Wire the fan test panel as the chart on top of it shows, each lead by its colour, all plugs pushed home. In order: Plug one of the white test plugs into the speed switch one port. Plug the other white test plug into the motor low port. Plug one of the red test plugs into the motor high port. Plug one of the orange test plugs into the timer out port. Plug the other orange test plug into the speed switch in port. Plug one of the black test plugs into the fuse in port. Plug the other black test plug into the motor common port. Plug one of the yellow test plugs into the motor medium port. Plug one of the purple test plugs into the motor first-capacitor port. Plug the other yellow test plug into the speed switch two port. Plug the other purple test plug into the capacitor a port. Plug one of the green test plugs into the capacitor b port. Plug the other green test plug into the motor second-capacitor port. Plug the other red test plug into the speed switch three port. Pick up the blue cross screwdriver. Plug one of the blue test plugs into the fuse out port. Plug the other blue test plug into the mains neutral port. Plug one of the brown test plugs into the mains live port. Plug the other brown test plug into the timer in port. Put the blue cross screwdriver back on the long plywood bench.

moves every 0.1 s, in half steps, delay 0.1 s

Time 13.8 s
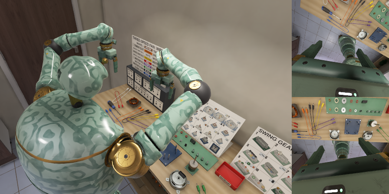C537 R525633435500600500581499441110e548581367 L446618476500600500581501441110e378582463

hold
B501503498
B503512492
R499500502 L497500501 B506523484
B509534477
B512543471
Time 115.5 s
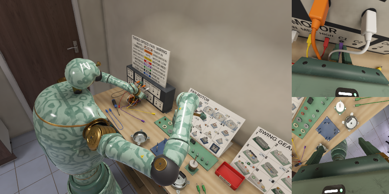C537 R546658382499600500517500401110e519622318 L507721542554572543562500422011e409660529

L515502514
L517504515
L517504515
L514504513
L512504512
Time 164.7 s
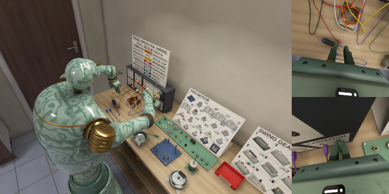C537 R536720511548579538562500422011e506669418 L450694521519597516562500422022e370644535

R502500501500500500511
R500500500
R497496496
R486476487
R475452474e533492474
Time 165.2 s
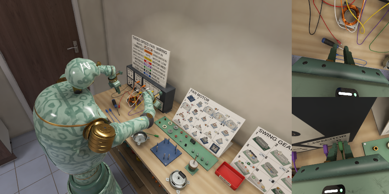C537 R536720510549579538562500422022e506669417 L450694521519597516562500422022e370644535

R468434460499496502500e544486464
R468424451495490502500e545482457
R474426452487472505500
R479434456478456509500
R481438457473448509500
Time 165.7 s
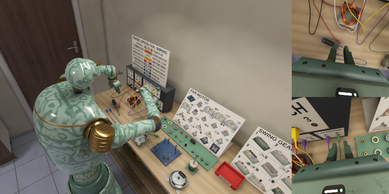C537 R528703500543581540570498429022e517665407 L450694521519597516562500422022e370644535

R481438456472446507500
R483436456472444502500
R485436457472444498500
R490434460471444495500
R501432461472444493500
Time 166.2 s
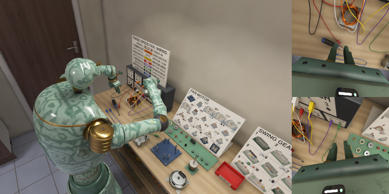C537 R524688490523591535594488468022e525654401 L450694521519597516562500422022e370644535

R512432466474442490500
R521432470476442486500
R529432476477442482500
R535434482479442479500
R539436483482442478500
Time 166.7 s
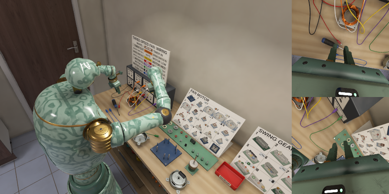C537 R528668480518596522592476530022e526641400 L450694521519597516562500422022e370644535

R541438484486442478500
R544440483490440475500
R545440486492440472500
R546440491496440471500e502506501
R549444499498440472500e499516506
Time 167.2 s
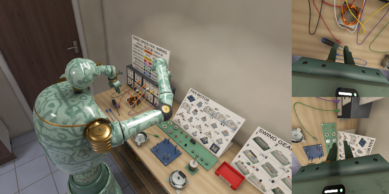C537 R540651476528593523554465577022e526634400 L450694521519597516562500422022e370644535

R554452513500438473500e496518509
R557460525504438473500
R555470538509438473500
R553478546511438472500
R553482552515436474500
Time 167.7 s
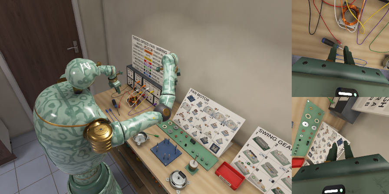C537 R554638480531585542492458590022e525638403 L450694521519597516562500422022e370644535

R552486554518440477500
R550486553513464486500
R544486548507488495500
R524490529
R507496508502502496500
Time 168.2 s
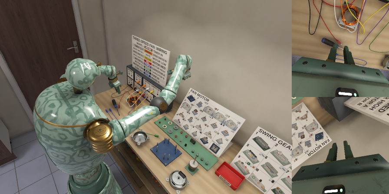C537 R568635494522576561451454574022e519629410 L450694521519597516562500422022e370644535

R504498500
hold
hold
hold
R491500469496516505500
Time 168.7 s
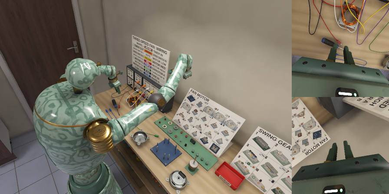C537 R569634495523575561451455574022e518628411 L450694521519597516562500422022e370644535

R481504438490534511500
R475508413486546515500
R471506399483552521500e529524458
R467506393484554524500e531508450
R467506393486556524500e534486430 L502500496
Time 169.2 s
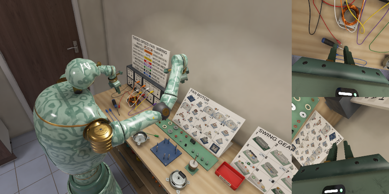C537 R564636478532583546482458589022e525637403 L450694521519597516562500422022e370644535

R469508394487554527500e536452406 L518504477502506496500
R471512390488554530500e530438397 L536508457503512495500
R474520388492554531500e521450392 L554512439505520494500
R477526391494554531500e513462400 L566514427507526490500
R480534393498554532500e508482404 L569514420506528487500
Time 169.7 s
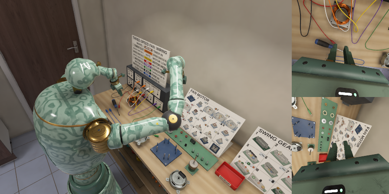C537 R556639449528593522537468587022e533628378 L457696513524596516555500416022e379646536

R482538394500552531500 L569516420506528487500
R484540395503550530500 L569516420506528487500
R486542396506550529500 L569514420504528487500
R487544398508550528500 L569514420502528486500
R486542400509548527500 L571516421502530487500
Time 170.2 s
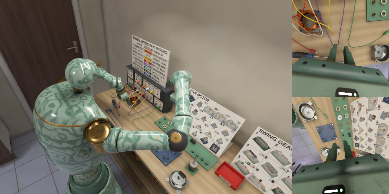C537 R552649424512598515577481561022e534629349 L475700494537592513534500406022e402653533

R486542400512548526500 L571516421502530486500
R487542403516546523500 L570514418502528486500
R490536415515538519500 L570514418501528485500
R493528432511530514500 L571514421500528487500
R493514463505518509500 L570514423500528487500
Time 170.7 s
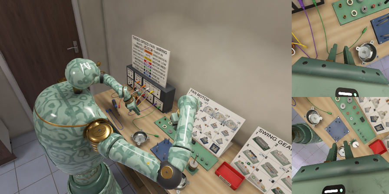C537 R549661395499596527598496518022e523637320 L496705470551586502505500400022e421662523

R496504489503506504500 L570516423499530484500
L570520423496530485500
L569522426496528485500
L562534445498524486500
L551546467498520490500
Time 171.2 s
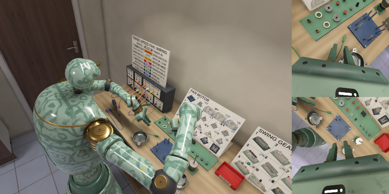C537 R548664391497595530600500510022e519638314 L516710449559579486478500403022e434670509

L537538482498512495500
L526524492
R498498499 L515512496499500497500
L507504499
L502500501
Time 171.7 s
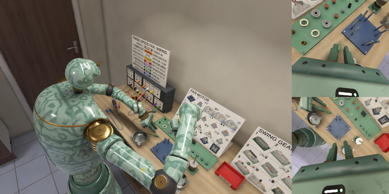C537 R548664391497595530600500510022e519638314 L525719443561577480468500405022e437675502

hold
hold
hold
L505538498500496500500
L511572496500492500500
L508564497500494500500
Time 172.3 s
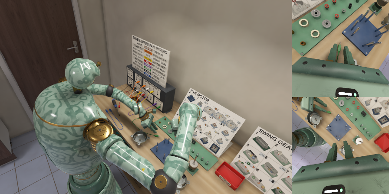C537 R548663391497595530600500510022e519638314 L526722443561576480470500405022e437677500

L503540499
L500520500
L498508499
L498508499500500500478
hold
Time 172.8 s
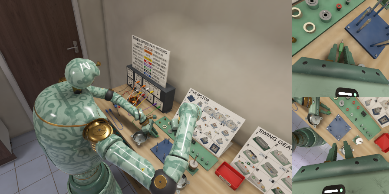C537 R548663391497595530600500510022e519638314 L528732443562576482472500404022e437682496

hold
L497508496
hold
hold
L496478500499498502500e505484509
L492446507499494502500
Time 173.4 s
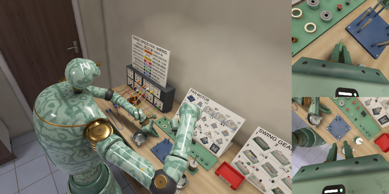C537 R548663391497595530600500510022e519638314 L528732443563576482472501404011e436682497

L485420531499484502500
L475420557499474502500
L468440580500468500500
L465462596502466501500
L463476604502464501500
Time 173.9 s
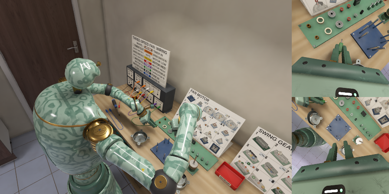C537 R548663391497595530600500510022e519638314 L523715454565576493490499401011e433676506

L464482607500464500500e454486549
L463488609500466500500
L464490611501466503500
L467496611501464503500
L471502610500464500500
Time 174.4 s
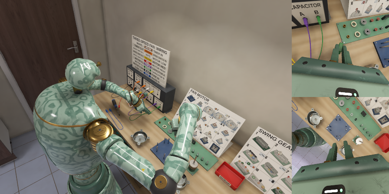C537 R548663391497595530600500510022e519638314 L513710483563576514522500402011e420673518

L479510612500466500500
L488516612502466501500
L503520608500466500500e490494506
L511522603500468500500
L494524590501476498500
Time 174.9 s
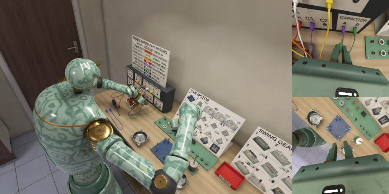C537 R548663391497595530600500510022e519638314 L509713514555577533552499415011e412672523

L474524572503486499500
L479514543
L496502518500498500500
L505500504
L505500503
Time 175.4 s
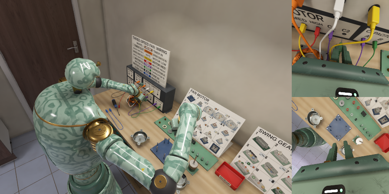C537 R548663391497595530600500510022e519638314 L506718530551576540562500422011e408673525

hold
hold
hold
hold
L513510504
L526520510499500502500
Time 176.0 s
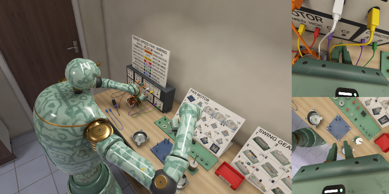C537 R548664391497595530600500510022e519638314 L507718530550576540563500422011e409673524

L525514512
L519504511
R498498499 L514498511
L513498511
L511498510
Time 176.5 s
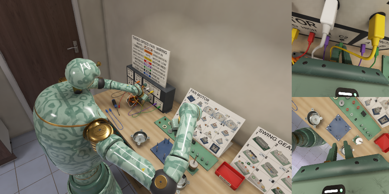C537 R548663391497595530600500510022e519638314 L513721533549577540562500422011e414673522

hold
hold
L511500510
L517502515
L517504515
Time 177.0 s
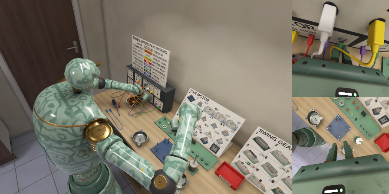C537 R548663390497595530600500510022e519638314 L514721534549578539562500422011e416673521

L514504511
L514506513
L514504513
L507502508
L501500503e493494505
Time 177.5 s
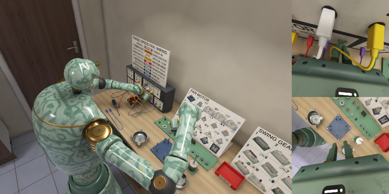C537 R547663390497595530600500510022e519638314 L515721534549578539563500422011e417672520

hold
hold
hold
hold
L502500501501500498511
L499496497
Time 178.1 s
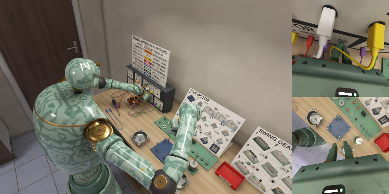C537 R548663390497595530600500510022e519637314 L515721534549577540563500422011e416672521

L484476488
L467450475500504500495
L450426465499518502495
L439416457496536505494
L436436463494548513500
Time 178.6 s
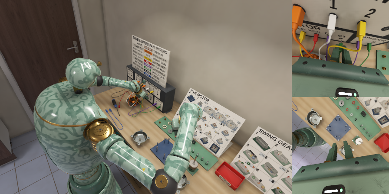C537 R548663390497595530600500510022e519637315 L507711529552578534555500417011e410669525

L438448472492554516500
L431460478494556517500
L421468484496558518500
L414480494498558517500
L413494505498558517500
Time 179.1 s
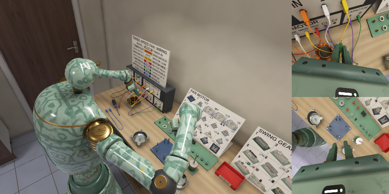C537 R548663390497595530600500510022e519637314 L488699523549587504507501400011e393659533

L413506509500558518500
L413510511505558518500
L412512513507558519500
L413516514507558517500
L418526518508558515500
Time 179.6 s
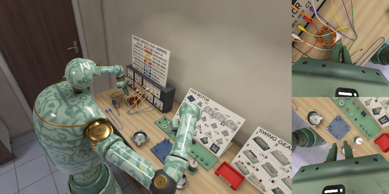C537 R548663391497595530600500510022e519637314 L465701526531594485455501411011e377655534

L422538520510558516500
L434552522513558515500
L448564521514556511500
L458576522514548509500
L467582518510536507500
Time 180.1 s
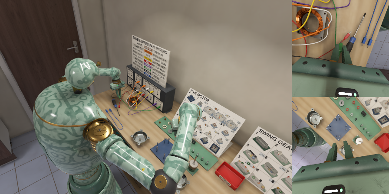C537 R548663391497595530600500510022e519637314 L448715531510598484415500447011e370657533

L481576511505520503500
L491562505
L487534498503494499500
L483518490502488501500
L476516484498488504500
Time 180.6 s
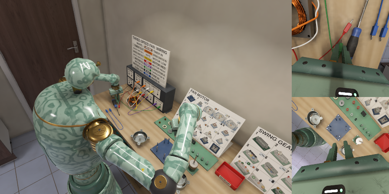C537 R548663390497595530600500510022e519637314 L443728534509599487411502455011e369662532

L473514483497488505500
L472512484499486506500
L471512486499486506500
L473512487498488504500
L475510488498488504500
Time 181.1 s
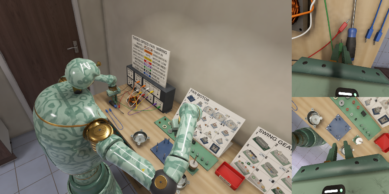C537 R548664390497595530600500510022e519637314 L439729531511599488417502444011e363660531

L485504495
L495496502
L503482504494510499500
L509466500483520490500
L514456498472532484500
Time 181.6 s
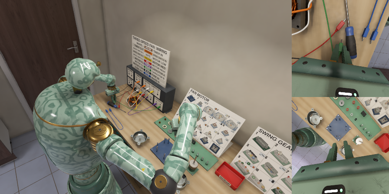C537 R548663391497595530600500510022e519638314 L437727530511598483416500445011e361659531

L520456494464540483510
L528464487459544483506
L536472480459544485500
L539482474462540491505
L537492473469532496500
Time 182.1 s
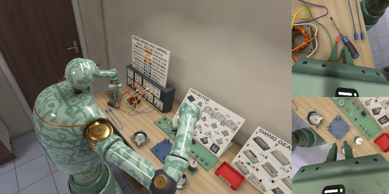C537 R548663391497595530600500510022e519637314 L445717527511583446402500481019e369661532

L522504473481518498500
L507512477
L499510484
L500506491
hold
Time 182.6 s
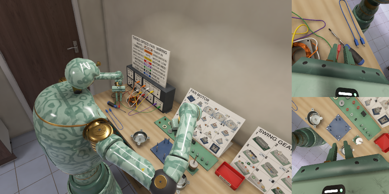C537 R548663391497595530600500510022e519637314 L449718522505576435400500492022e379666532

hold
hold
L482494524500506500500
L465490550500510500497e499482506
L456490563500512500500e501478507
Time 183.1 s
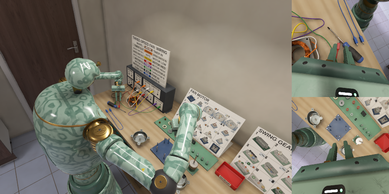C537 R548663390497595530600500510022e519637314 L447718523504576435400500494022e379665532

L454492562500514500500
L472500531502510501500
L491510496
L499510484
L498506490500500500500
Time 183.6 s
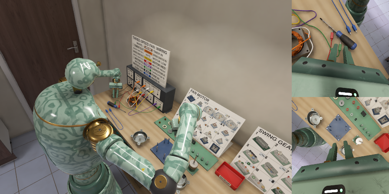C537 R548663391497595530600500510022e519638314 L439718534498576435400500503019e379662533

hold
hold
hold
L498534495500498500500
L495568491500496500500
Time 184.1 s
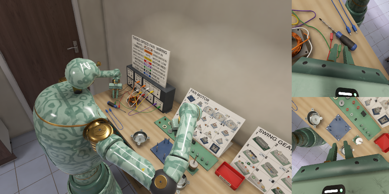C537 R548663391497595530600500510022e519638314 L439720532498576436400500502019e378663533

L497562492500496500500
L500538496
L499520497
L498508499500500500481
hold
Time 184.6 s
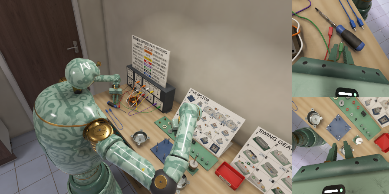C537 R548663390497595530600500510022e519638314 L438731531500576435400500500019e379669531

hold
hold
L503500499
L504474502503496499500
L505444503501488498500
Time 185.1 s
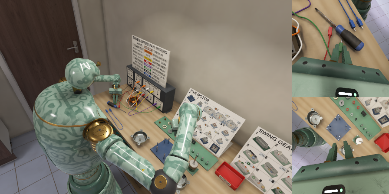C537 R548664391497595530600500510022e519638314 L438731531499576435400499500011e380669531

L517426488500468500500
L534424470498450499500
L548432455498440499500
L557444445497438501500
L566456441498438499500
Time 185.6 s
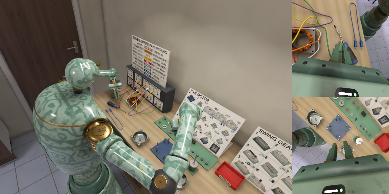C537 R548663391497595530600500510022e519638314 L447713524525577441408500461011e368661532

L572466442498436499500
L577474446498436499500
L582482450498436499500
L588490456498438499500
L592496462499438497500
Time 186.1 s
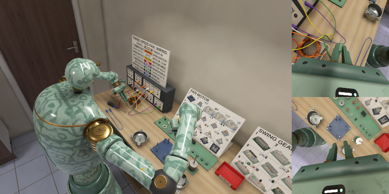C537 R548663391497595530600500510022e519638314 L468706510553577465446499416011e365660532

L593502467501438498500
L594506474500436500500
L596510490500436500500
L593518509501436498500
L585526532501436498500
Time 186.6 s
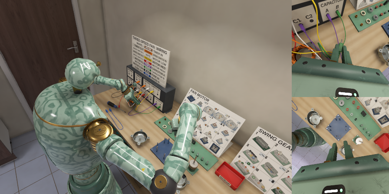C537 R548663391497596530600500510022e519638314 L491707504564577497496499400011e388668531

L572528553502434501500e589524467
L555528571502436501500
L534526581503440499500
L500526578503454499500
L474524567500472500500
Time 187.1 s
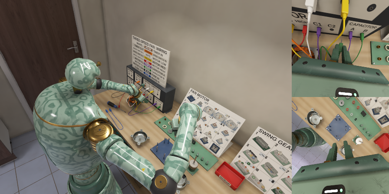C537 R548664391497595530600500510022e519637314 L509715521554576535555500417011e409675523

L478516545500488500500
L495506520
L504500506
L505498503
hold
